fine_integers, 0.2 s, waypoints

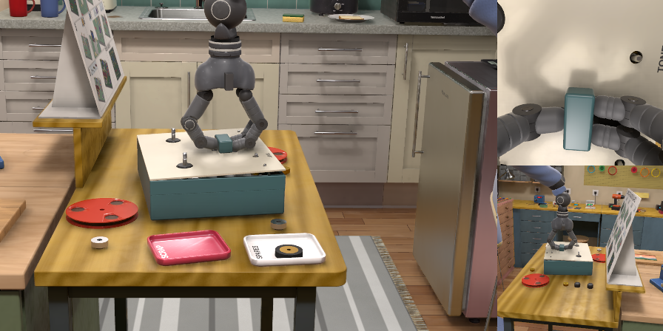R 677 -33 88, -1 0 -100, -92 -38 1, 20, tips 0 -23 158, 15 19 160, -15 19 160. Base. Camera 355 1443 512, 18 -94 -29, -98 -19 2
67737,-3260,8769,26057,-17457,-60,1979,0,-2308,15831,1517,1916,15953,-1517,1927,15972,0,0,0

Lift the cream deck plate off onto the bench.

67733,-3781,12240,25750,-17910,-82,500,0,-901,15075,1517,758,15418,-1517,736,15437,3,3,3
